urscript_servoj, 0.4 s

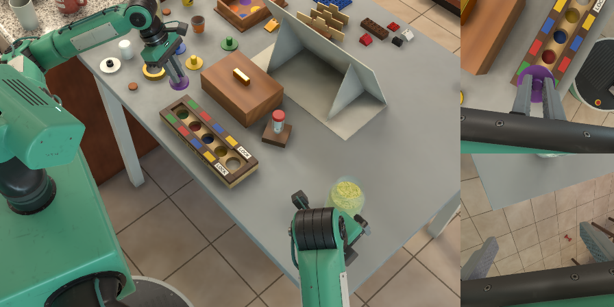R joints 65 51 -51 125 -116 102 -43, 549 -243 1098, 42 1 -91, 88 24 41, 110. L joints -1 63 15 123 84 -95 154, 449 413 1020, 23 -33 -92, -82 -58 0, 15. Torso joints 676. Base. Camera 179 -531 2085, 22 51 -83, 90 -43 -2
servoj([1.1369, 0.8960, -0.8940, 2.1865, -2.0211, 1.7876, -0.7547]) # right
rq_move(0) # right
servoj([-0.0198, 1.0934, 0.2693, 2.1550, 1.4713, -1.6502, 2.6853]) # left
rq_move(221) # left
set_torso([0.676])
set_base([0.000, 0.000, 0.0000])

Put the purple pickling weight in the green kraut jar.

servoj([1.1339, 0.8978, -0.8942, 2.1879, -2.0227, 1.7844, -0.7548]) # right
servoj([0.4546, 0.9954, -0.1959, 2.1456, 1.4221, -1.7015, 2.8191]) # left
rq_move(255) # left
set_torso([0.678])
set_base([0.000, 0.000, 0.0001])
